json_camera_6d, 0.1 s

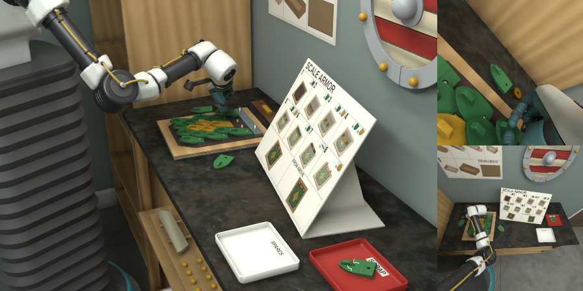R 13 -107 1818, 25 80 54, -30 -47 83, 0, tips 18 36 106, 19 55 108, 6 44 67, -10 42 60, -21 41 54. Base. Camera 748, -4 -90 -44
{"arm": {"position": [0.013, -0.107, 1.818], "rotation": [-0.921, 0.371, -0.117, -0.295, -0.471, 0.831], "gripper": 0.000, "thumb": [0.018, 0.036, 0.106], "index": [0.019, 0.055, 0.108], "middle": [0.006, 0.044, 0.067], "ring": [-0.010, 0.042, 0.060], "little": [-0.021, 0.041, 0.054]}, "base": [0.000, 0.000, 0.000]}

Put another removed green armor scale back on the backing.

{"arm": {"position": [0.013, -0.104, 1.819], "rotation": [-0.921, 0.371, -0.117, -0.295, -0.470, 0.832], "gripper": 0.000, "thumb": [0.019, 0.039, 0.105], "index": [0.019, 0.052, 0.106], "middle": [0.006, 0.045, 0.066], "ring": [-0.010, 0.042, 0.060], "little": [-0.021, 0.041, 0.054]}, "base": [0.000, 0.000, 0.000]}
